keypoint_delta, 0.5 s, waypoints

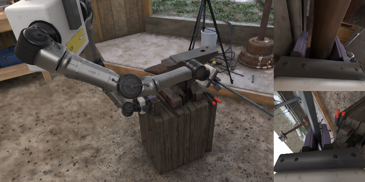R 324 656 977, 68 64 36, -57 77 -30, 13. L 19 874 1124, 93 6 36, 4 -100 6, 52. Base. Camera 1433, -6 57 82, 99 10 0

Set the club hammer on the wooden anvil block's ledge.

R501500500518477509481525490 L489498496501493502499513500 B500500500
